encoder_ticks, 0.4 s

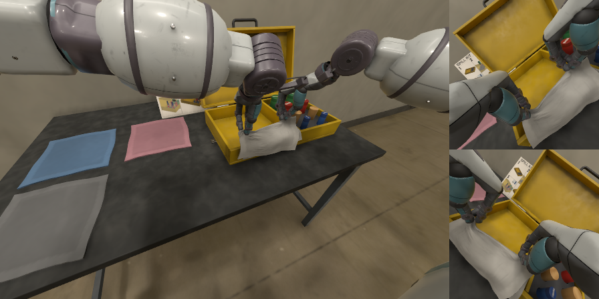R joints -5 93 49 119 84 -61 20, 652 -446 133, -1 0 -100, 97 23 -1, 0, tips 23 59 148, 32 69 154, 6 68 152. L joints 144 4 -99 104 68 -79 94, 646 -268 130, 0 0 -100, -98 18 0, 0, tips 23 -46 154, 31 -66 156, 6 -66 151. Torso joints 278. Base. Head -22 42. Camera 256 -31 433, 69 -28 -67, -37 -93 0
1987,3106,2610,3397,3001,1353,2280,0,23,59,148,32,69,154,6,68,152,3688,2096,927,3235,2824,1148,3120,0,23,-46,154,31,-66,156,6,-66,151,278,0,0,2048,1798,2527

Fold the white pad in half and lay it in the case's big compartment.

1938,3160,2602,3348,3000,1422,2284,0,26,78,139,29,49,145,6,62,149,3664,2097,908,3189,2801,1180,3086,0,26,-83,137,28,-38,143,7,-63,150,277,0,0,2048,1799,2527
